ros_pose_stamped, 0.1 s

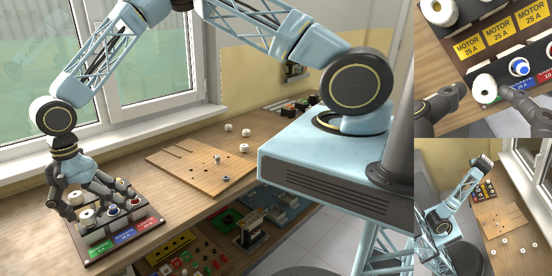R 564 461 96, -1 0 -100, -65 -76 1, 48, tips 0 -37 176, 30 124 158, 0 34 178, -30 124 157. Camera -50 644 544, 60 -69 -41, -77 -64 -5
pose: {position: {x: 0.5644, y: 0.4608, z: 0.0962}, orientation: {x: 0.938, y: -0.347, z: -0.004, w: 0.002}}
gripper: {position: 0.0479}
thumb: {thumb_x: 0.0000, thumb_y: -0.0369, thumb_z: 0.1760}
index: {index_x: 0.0303, index_y: 0.1238, index_z: 0.1579}
middle: {middle_x: 0.0000, middle_y: 0.0343, middle_z: 0.1783}
ring: {ring_x: -0.0303, ring_y: 0.1244, ring_z: 0.1567}

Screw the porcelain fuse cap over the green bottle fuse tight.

pose: {position: {x: 0.5644, y: 0.4607, z: 0.0962}, orientation: {x: 0.937, y: -0.349, z: -0.004, w: 0.002}}
gripper: {position: 0.0406}
thumb: {thumb_x: 0.0000, thumb_y: -0.0309, thumb_z: 0.1760}
index: {index_x: 0.0303, index_y: 0.1247, index_z: 0.1573}
middle: {middle_x: 0.0000, middle_y: 0.0283, middle_z: 0.1783}
ring: {ring_x: -0.0303, ring_y: 0.1245, ring_z: 0.1566}
